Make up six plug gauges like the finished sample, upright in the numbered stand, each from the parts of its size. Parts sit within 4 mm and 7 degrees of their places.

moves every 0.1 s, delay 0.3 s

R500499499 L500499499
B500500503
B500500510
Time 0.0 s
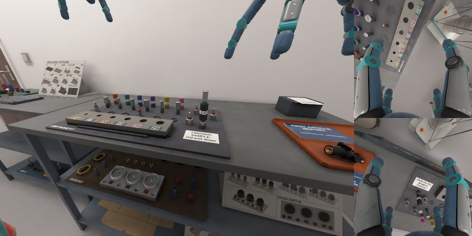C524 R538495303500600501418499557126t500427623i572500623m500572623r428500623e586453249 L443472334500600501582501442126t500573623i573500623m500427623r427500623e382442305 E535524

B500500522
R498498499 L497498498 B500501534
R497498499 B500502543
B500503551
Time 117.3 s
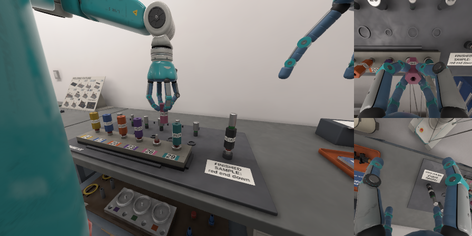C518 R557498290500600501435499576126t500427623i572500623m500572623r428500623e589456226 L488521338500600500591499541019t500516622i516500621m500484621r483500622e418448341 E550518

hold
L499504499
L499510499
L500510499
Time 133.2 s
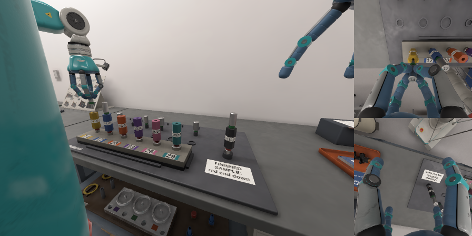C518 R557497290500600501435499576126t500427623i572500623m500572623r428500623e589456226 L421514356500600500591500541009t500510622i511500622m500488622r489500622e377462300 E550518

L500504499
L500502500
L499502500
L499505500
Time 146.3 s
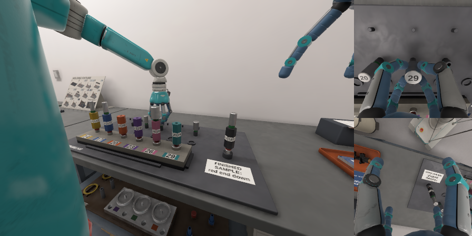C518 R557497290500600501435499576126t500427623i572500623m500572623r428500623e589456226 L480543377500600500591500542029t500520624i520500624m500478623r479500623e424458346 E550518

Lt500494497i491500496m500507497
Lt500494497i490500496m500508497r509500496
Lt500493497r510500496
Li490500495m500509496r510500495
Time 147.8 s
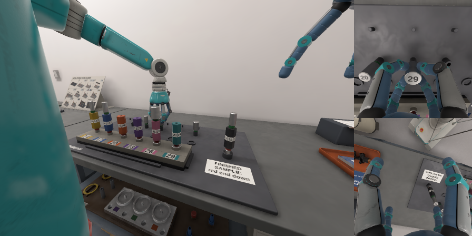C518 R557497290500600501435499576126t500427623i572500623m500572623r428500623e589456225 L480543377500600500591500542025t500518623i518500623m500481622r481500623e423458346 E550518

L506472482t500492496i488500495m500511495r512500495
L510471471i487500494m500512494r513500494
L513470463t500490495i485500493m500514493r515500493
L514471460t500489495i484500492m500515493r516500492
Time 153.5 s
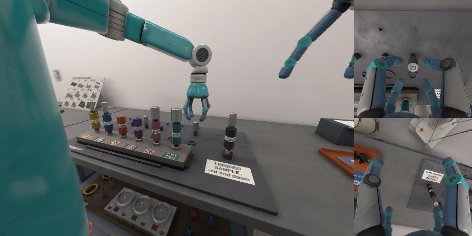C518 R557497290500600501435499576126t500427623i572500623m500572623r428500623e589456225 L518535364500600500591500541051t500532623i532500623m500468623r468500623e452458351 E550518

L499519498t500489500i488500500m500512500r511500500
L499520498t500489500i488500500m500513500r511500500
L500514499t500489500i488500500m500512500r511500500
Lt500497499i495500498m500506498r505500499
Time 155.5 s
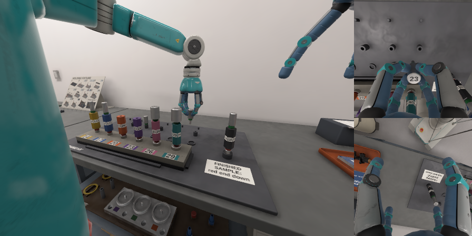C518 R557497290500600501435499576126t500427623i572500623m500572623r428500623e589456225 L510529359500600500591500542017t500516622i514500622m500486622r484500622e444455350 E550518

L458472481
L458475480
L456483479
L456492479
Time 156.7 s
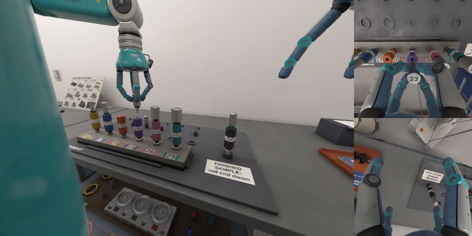C518 R557497290500600501435499576126t500427623i572500623m500572623r428500623e589456226 L468514340500600500591500541017t500516622i514500622m500486622r484500622e398454329 E550518

L497507499
L499503499
L499502499
L499503500
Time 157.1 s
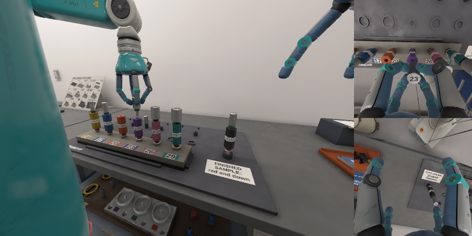C518 R557497290500600501435499576126t500427623i572500623m500572623r428500623e589456226 L468517340502600501590498544017t500516622i514500622m500486622r484500622e397454328 E550518

L499505500
L500507499
L500508499i478501486m499523486r523501485
L500508500i478501486m499523486r523501485
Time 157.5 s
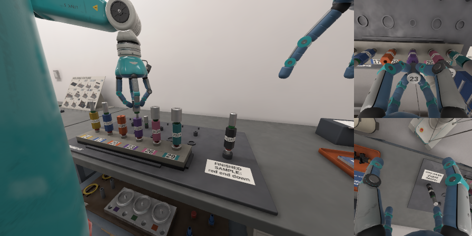C518 R557497290500600501435499576126t500427623i572500623m500572623r428500623e589456226 L468518340502600501590498544017t500516622i514500622m500486622r484500622e396454328 E550518

L499504500i478501486m499523486r523501485
Li478501486m499523486r523501486
Li478501486m499523486r523501486
Li477501486m499523486r524501486
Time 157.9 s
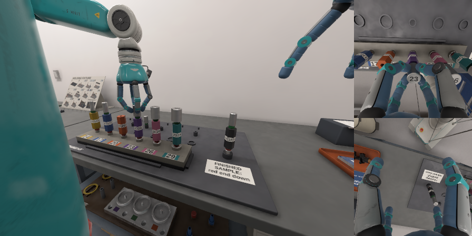C518 R557497290500600501435499576126t500427623i572500623m500572623r428500623e589456226 L468522340502600501590498544017t500516622i514500622m500486622r484500622e397454329 E550518

L500500500t500487493i482501490m499518490r518501490
Lt500495498i494500497m500507497r507500497
L499499500t500501500i501500500m500499500r499500500
Lt500502500i502500500m500498500r498500500
Lt500503500i503500500m500497500r497500500
L500499499t500504500i504500500m500496500r496500500
Lt500512500i513500500m500487500r488500500
L500497500i512500501m500488501r489500501
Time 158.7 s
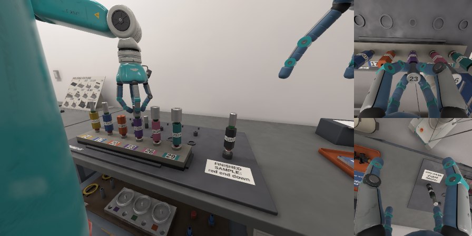C518 R557497290500600501435499576126t500427623i572500623m500572623r428500623e589456226 L468522340502600501590498544021t500518622i516500622m500484622r482500622e397454329 E550518

L500494500t500508501i510500501
L499485499
L499476500
L499471507m500498500
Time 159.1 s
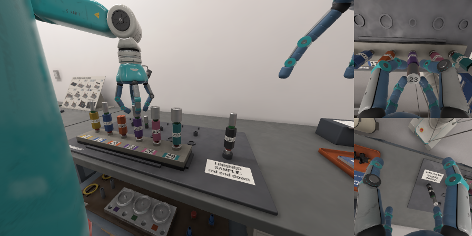C518 R557497290500600501435499576126t500427623i572500623m500572623r428500623e589456226 L468522340502600501590498544043t500529622i527500622m500473623r472500623e397454329 E550518

L498472517m500499500
L496483532499501500500i501500500
L494496543
L493510545
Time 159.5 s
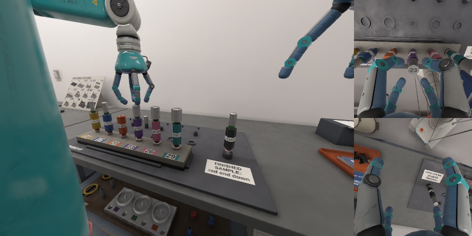C518 R557497290500600501435499576126t500427623i572500623m500572623r428500623e589456226 L468513341502600501590498544047t500530623i530500623m500470623r470500623e396454328 E550518

L494521542500501501500
L495529540
L495532538
L494533536
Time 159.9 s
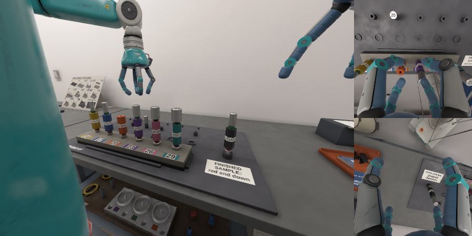C518 R557497290500600501435499576126t500427623i572500623m500572623r428500623e589456226 L465511357502600500590499543048t500530623i531500623m500470623r470500623e399453330 E550518

L495532534501501500500
L496529528e518502513
L497523520
L499511510
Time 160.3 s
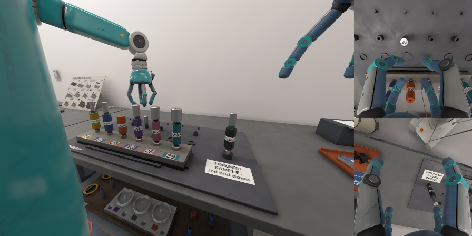C518 R557497290500600501435499576126t500427623i572500623m500572623r428500623e589456225 L463525374500600499591500542048t500530623i531500623m500470623r470500623e405454335 E550518

L499504502
hold
hold
hold
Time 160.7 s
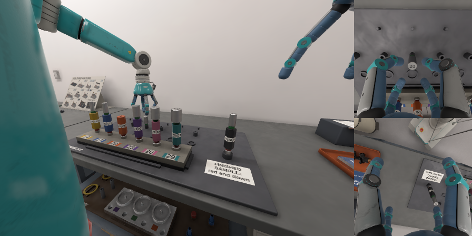C518 R557498290500600501435499576126t500427623i572500623m500572623r428500623e589456225 L462536383500600499591500541048t500530623i531500623m500470623r470500623e411456340 E550518

hold
L499509499t500491500i492500500m500509500r508500500
L498519500501500500500t500487500i488500500m500512500r512500500
L498519500t500487500i488500500m500512500r512500500
L499513500t500494500i488500500m500511500r512500500
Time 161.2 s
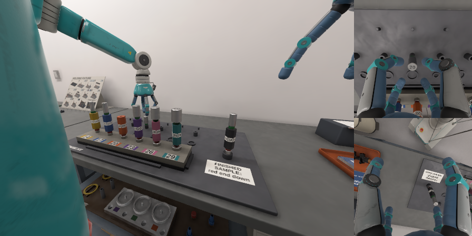C518 R557498290500600501435499576126t500427623i572500623m500572623r428500623e589456226 L462536383500600500591500541047t500530623i531500623m500470623r470500623e411456340 E550518

L500506499t500494500i495500500m500506500r505500500
L500501499i495500500m500505500r505500500
Lt500493497i493500496m500508496r507500496
Lt500490494i486500493m500515492r514500492
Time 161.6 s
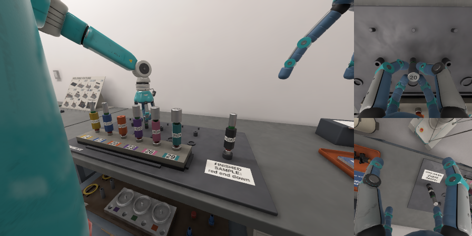C518 R557498290500600501435499576126t500427623i572500623m500572623r428500623e589456226 L461544384500600500591500541021t500517624i518500623m500483624r483500624e413457341 E550518

Lt500490494
Lt500492496i490500495m500512494r511500495
L499496500t500491496i488500494m500514493r512500495
L500490500t500490495i486500493m500515492r513500494
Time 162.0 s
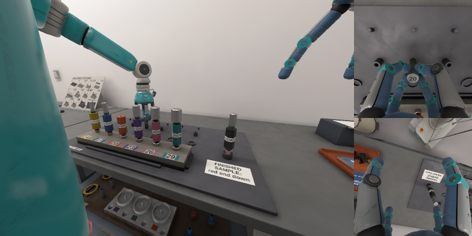C518 R557498290500600501435499576126t500427623i572500623m500572623r428500623e589456226 L462544383500600500591500541015t500514623i515500622m500486623r486500622e413457342 E550518

L500484499r514500493
L499481499i487500493
L498478496r513500493
L496475486
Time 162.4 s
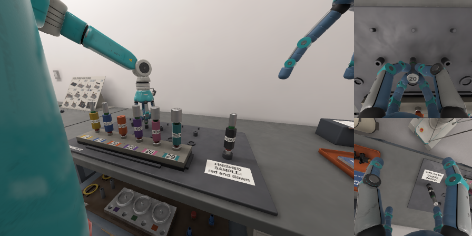C518 R557498290500600501435499576126t500427623i572500623m500572623r428500623e589456225 L462542384500600500591500541015t500514623i514500622m500486623r486500623e413457341 E550518

L494471475i488500494m500514492
L492470466
L490469462499501501500
L489469460
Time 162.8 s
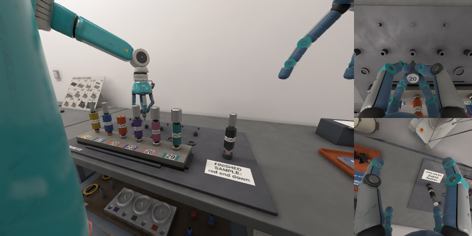C518 R557498290500600500435500576126t500427623i572500623m500572623r428500623e589456225 L460532380500600500591500541015t500514623i514500622m500486623r486500622e408455338 E550518

L490470460e476505478
L490472459e476507477
L490478460e480507479
L491491465e484506482
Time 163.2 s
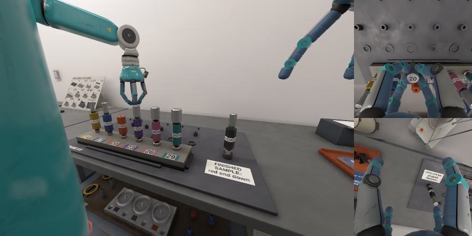C518 R557498290500600500435500576126t500427623i572500623m500572623r428500623e589456226 L457520363499600500591500541015t500514623i514500622m500486623r486500622e397454329 E550518

L493502473e489505487
L496503486
hold
L500499499
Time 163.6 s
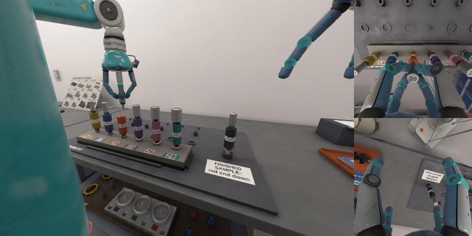C518 R557497290500600501435499576126t500427623i572500623m500572623r428500623e589456226 L453513348500600501591500541015t500514623i514500622m500486623r486500622e388457320 E550518

hold
L500500499
L499505499500498500500
L499508499500496500500
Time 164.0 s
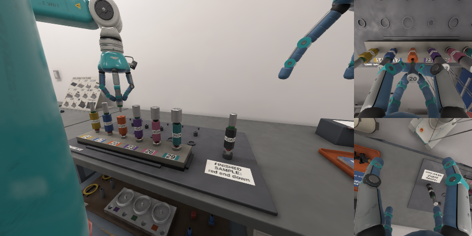C518 R557498290500600501435499576126t500427623i572500623m500572623r428500623e589456226 L453514345500600500591500541015t500514623i514500622m500486623r486500622e387458318 E550518

L499506499
L500503499
L499502499
L499503500
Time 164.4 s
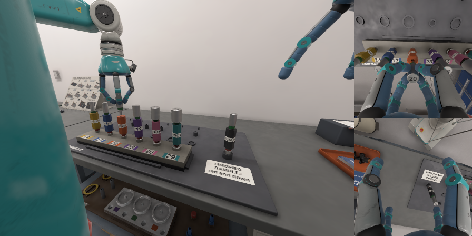C518 R557498290500600501435499576126t500427623i572500623m500572623r428500623e589456226 L453517345500600500590500544015t500514623i514500622m500486623r486500622e387458318 E550518

L499505500
L500507500
L500508499
L500508499
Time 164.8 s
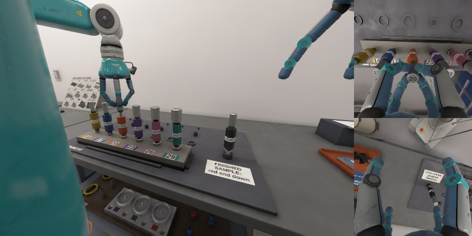C518 R557498290500600501435499576126t500427623i572500623m500572623r428500623e589456226 L452519345500600500590500544015t500514623i514500622m500486623r486500622e387458318 E550518

hold
L499500500
hold
Lt500489494i487499493m500515492
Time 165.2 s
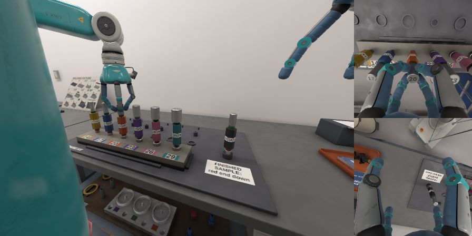C518 R557498290500600501435499576126t500427623i572500623m500572623r428500623e589456226 L453522345500600500590500544015t500514623i514500622m500486622r486500622e387457318 E550518

Lt500493497i491500496m500510496r509500496
Lt500498499i498500499m500502499r502500499
L499499500t500501500i501500500m500499500r499500500
Lt500503500i502500500m500498500r498500500
Lt500504500i503500500m500497500r497500500
Lt500506500i506500500m500495500r495500500
L500498499t500511500i512500500m500489500r488500500
L500497499t500510500m500490500
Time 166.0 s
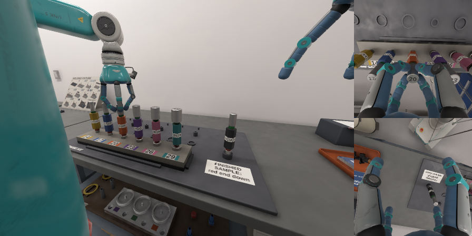C518 R557498290500600501435499576126t500427623i572500623m500572623r428500623e589456226 L452522345500600500590500544019t500516623i516500622m500484623r484500623e387457318 E550518

L500493500m500492500
L500485500
L499476499
L499466497i501500500e497503497
